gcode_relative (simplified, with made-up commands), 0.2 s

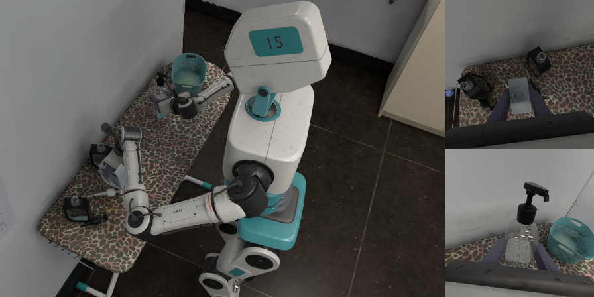R 513 -376 811, 65 -58 -49, -66 -75 2, 61. L 547 45 828, 37 -6 -93, -17 -98 0, 44. Base. Camera 48 920 2207, 8 -62 -78, -96 -25 10

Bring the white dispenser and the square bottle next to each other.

T1 G91 G1 X-5.0 Y17.6 Z5.3 A-0.7 B2.4 C5.1 S53.3
T2 G91 G1 X-30.9 Y-10.6 Z-0.5 A-0.4 B0.0 C-10.8 S36.9
